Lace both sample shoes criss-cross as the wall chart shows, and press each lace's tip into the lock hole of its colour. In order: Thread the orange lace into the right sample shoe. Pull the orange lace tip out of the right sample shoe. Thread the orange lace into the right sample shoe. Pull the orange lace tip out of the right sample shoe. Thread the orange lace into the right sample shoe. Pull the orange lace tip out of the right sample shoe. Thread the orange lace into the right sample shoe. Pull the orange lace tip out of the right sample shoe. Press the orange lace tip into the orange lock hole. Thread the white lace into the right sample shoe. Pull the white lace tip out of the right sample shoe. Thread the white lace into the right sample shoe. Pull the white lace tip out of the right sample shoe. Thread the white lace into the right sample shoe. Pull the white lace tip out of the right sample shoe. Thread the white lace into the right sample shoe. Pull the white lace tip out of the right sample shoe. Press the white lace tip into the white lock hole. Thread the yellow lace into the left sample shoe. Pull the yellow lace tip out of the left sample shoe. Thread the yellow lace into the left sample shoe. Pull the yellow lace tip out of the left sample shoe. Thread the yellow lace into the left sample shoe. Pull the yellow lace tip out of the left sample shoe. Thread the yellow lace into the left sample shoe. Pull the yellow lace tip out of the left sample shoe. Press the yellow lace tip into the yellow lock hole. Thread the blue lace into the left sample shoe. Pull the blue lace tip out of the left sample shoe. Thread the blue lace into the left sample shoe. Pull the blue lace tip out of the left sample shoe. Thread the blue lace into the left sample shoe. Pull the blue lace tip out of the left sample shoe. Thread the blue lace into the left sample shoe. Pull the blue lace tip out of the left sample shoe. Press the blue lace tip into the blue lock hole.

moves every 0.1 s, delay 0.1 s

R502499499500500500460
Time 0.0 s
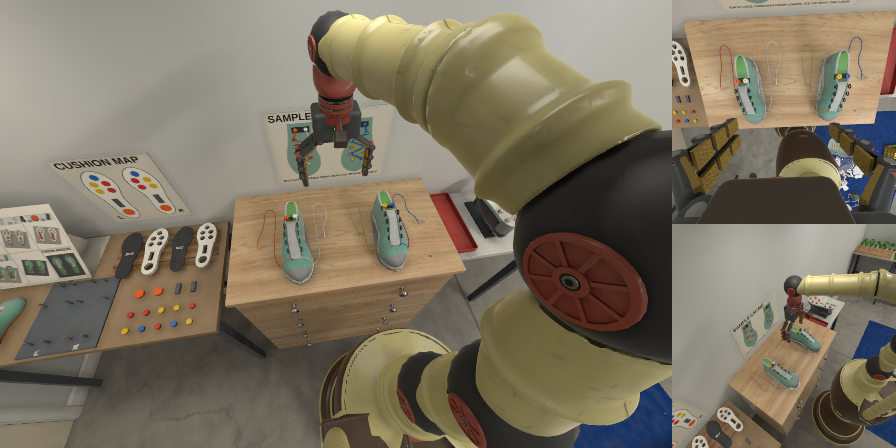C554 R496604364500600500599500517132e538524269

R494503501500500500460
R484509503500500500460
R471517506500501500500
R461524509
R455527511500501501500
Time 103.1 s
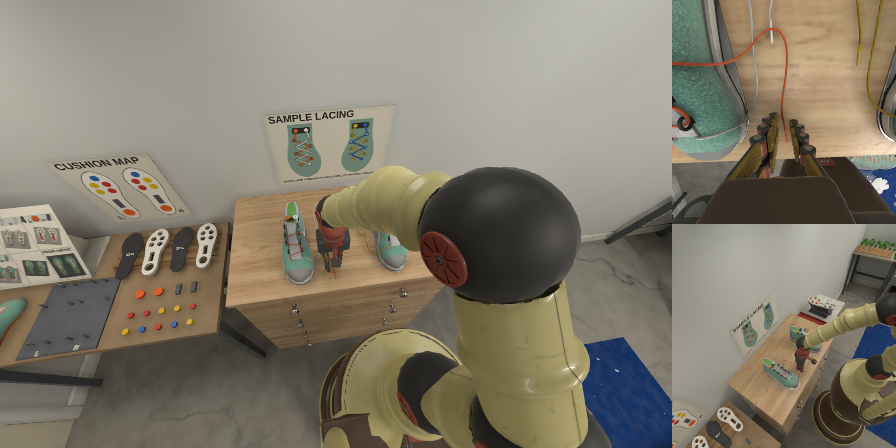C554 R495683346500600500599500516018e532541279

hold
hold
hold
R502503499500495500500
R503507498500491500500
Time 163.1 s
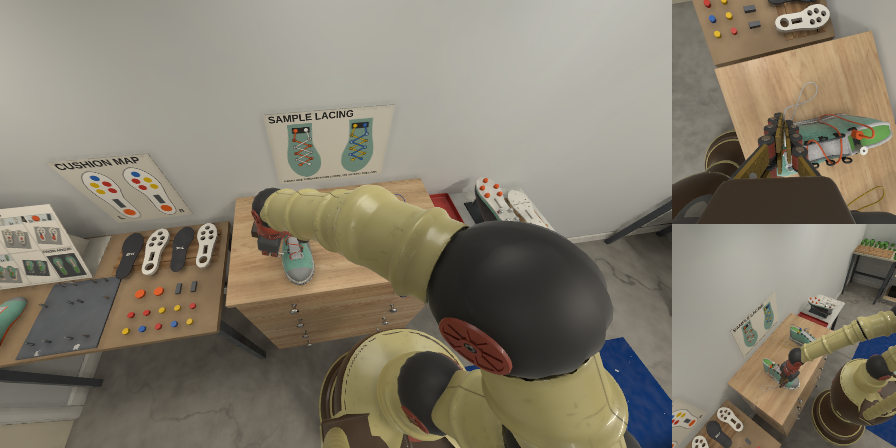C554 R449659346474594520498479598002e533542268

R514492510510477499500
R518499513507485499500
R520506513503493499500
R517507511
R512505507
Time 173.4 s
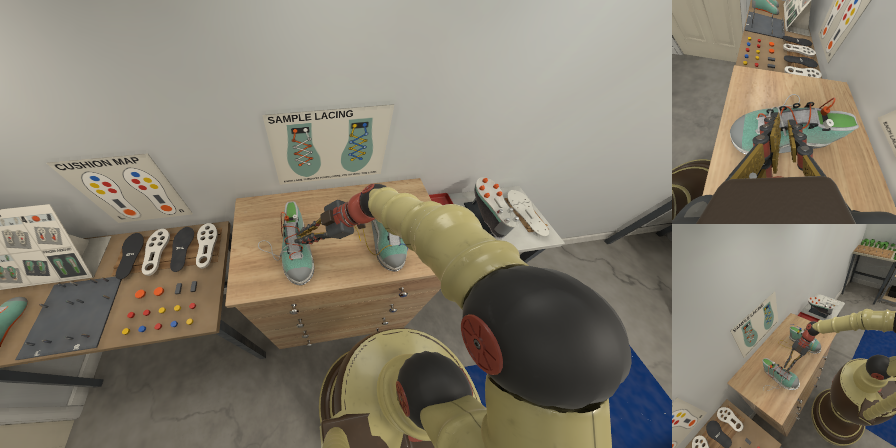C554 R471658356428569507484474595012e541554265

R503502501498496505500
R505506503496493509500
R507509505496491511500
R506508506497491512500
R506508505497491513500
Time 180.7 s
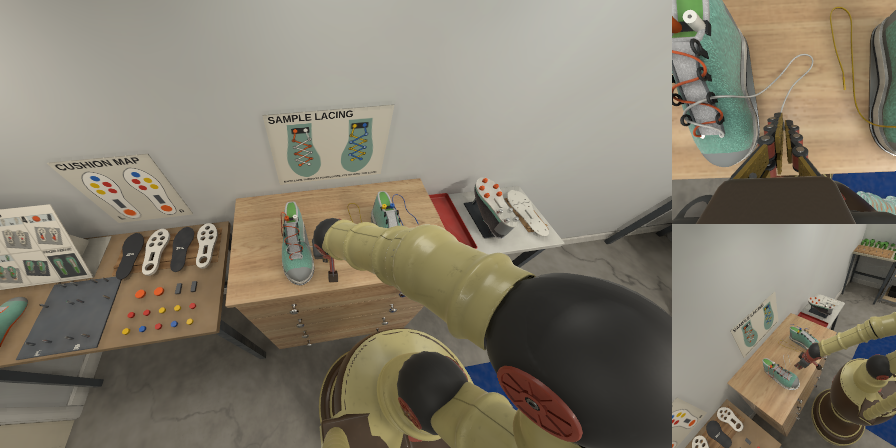C554 R491680347495594535599500516003e542547259

R504514473
R505508476499500501514
R504503485499500501512
R502501495499500500500
hold
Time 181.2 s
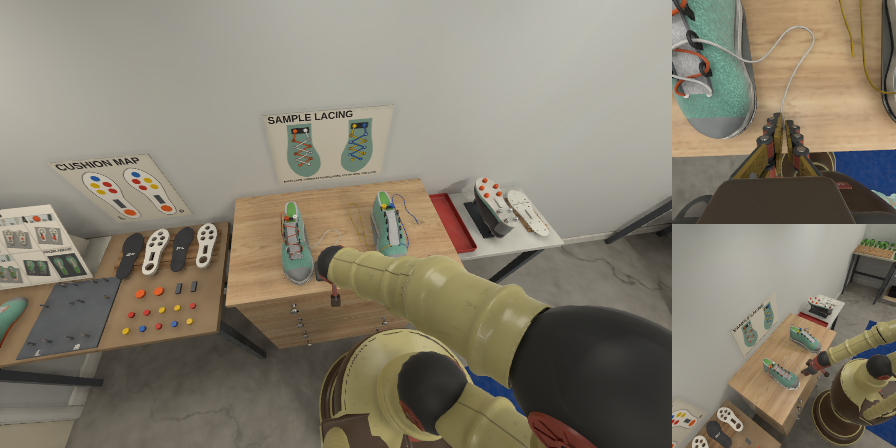C554 R492684338494594535599500516011e545548255

hold
hold
R502499501498500500500
R501498508491500498500
R500497516483500497500
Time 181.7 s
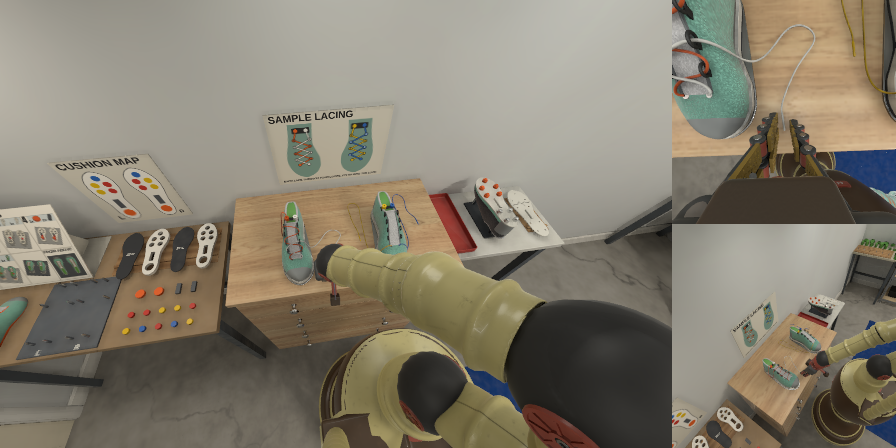C554 R492684339495595530599500516018e542546259

R497497522478500497500
R496498521478500497500
R498499514485500498500
R501500506493500499500
Re502520495
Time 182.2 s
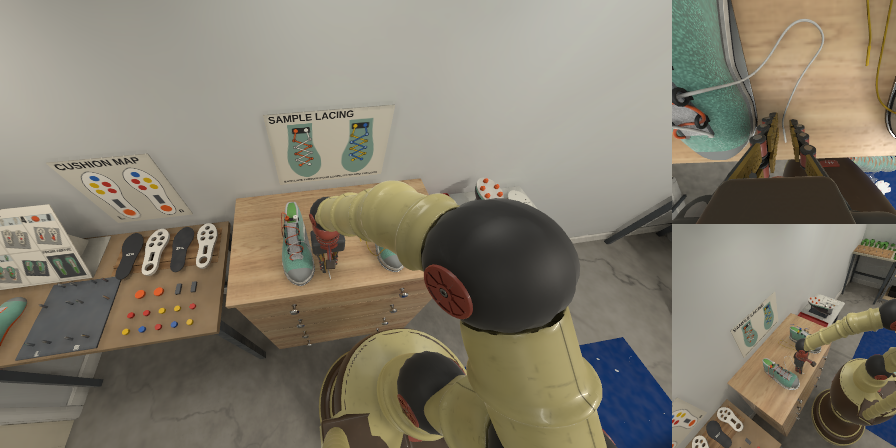C554 R491684345500600500599500516018e532545277

R502498499
Re502515494
R501500501500500500500
hold
hold
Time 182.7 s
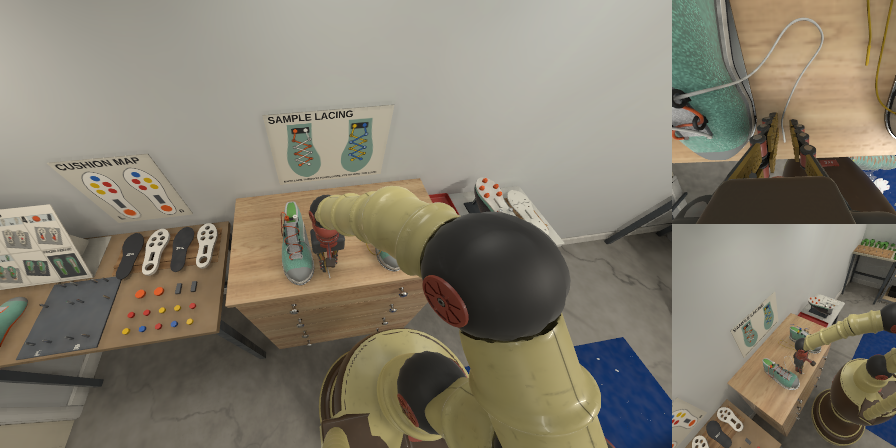C554 R491683346500600500599500516018e532548276

R500504498500495500500
R499508497500490500500
R499510498500492500500
R500508499
R501505499
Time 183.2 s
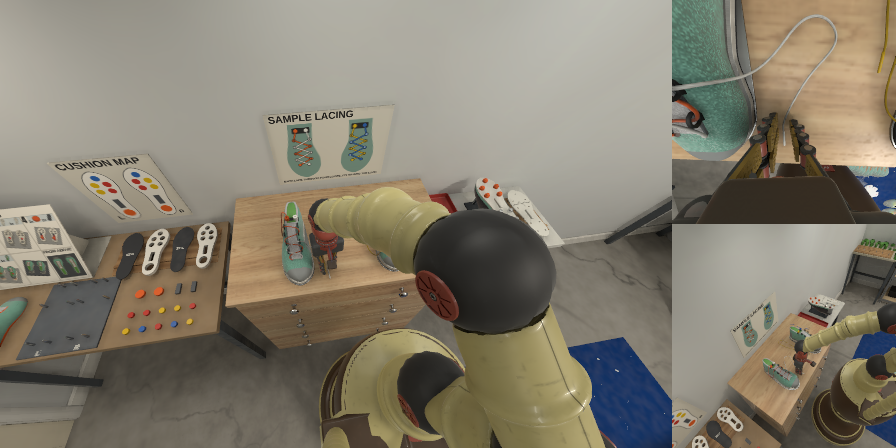C554 R490687346500600500597500526018e531549278

R501503499500500500491
R501503499500500500491
R501503499500500500491
hold
hold
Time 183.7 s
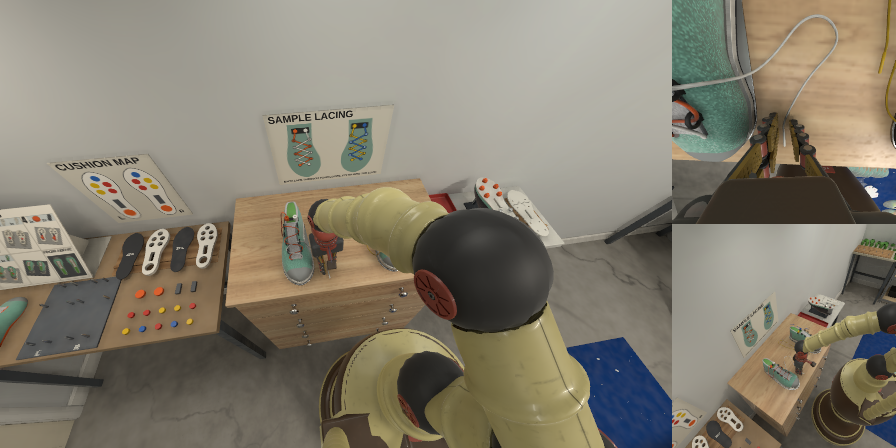C554 R490687346500600500597500526013e531549278

R502503499500500500494
hold
hold
R502502499500500500495
Re501506497
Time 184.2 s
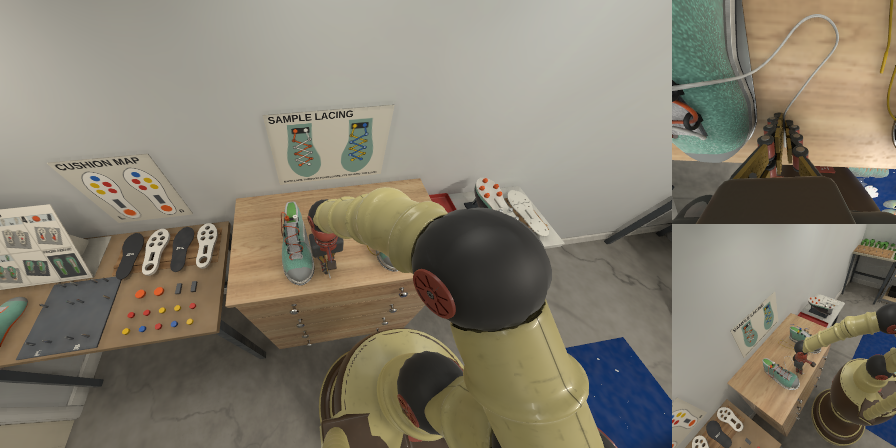C554 R490687346500600500597500526003e531550278

hold
hold
hold
hold
hold
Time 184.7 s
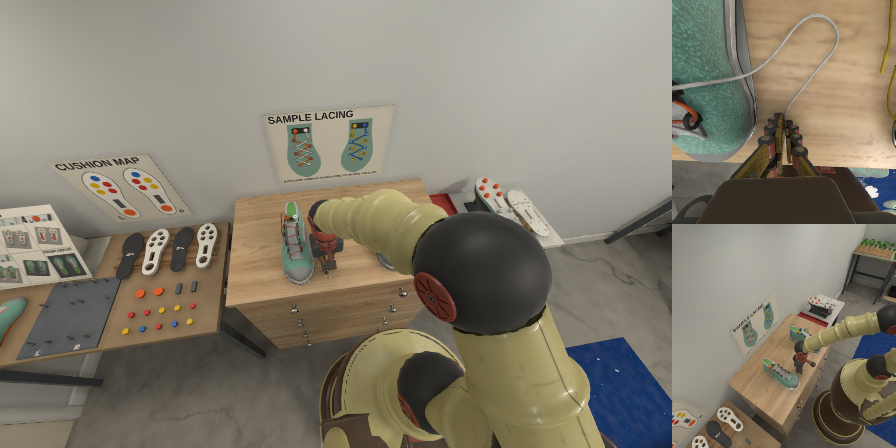C554 R490687346500600500597500526002e531550278

R501491500500501500500
R500480501501505500500
R497473504503515499500
R495474505505525498500e502496491
R492475507506532498500e500497492
